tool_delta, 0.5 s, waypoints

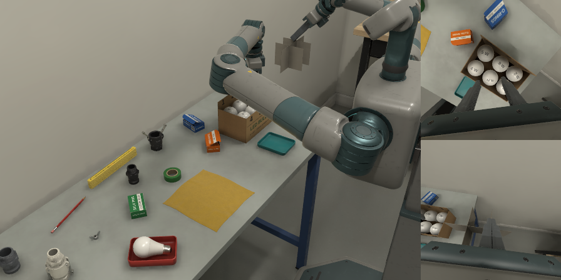R 327 709 1760, -51 77 39, 60 0 80, 0. L 130 834 1503, 0 100 0, -11 0 99, 61. Base. Camera 993, -2 57 82, 100 3 0

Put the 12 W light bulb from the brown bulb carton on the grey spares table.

R500500500 L500499562 B500500500
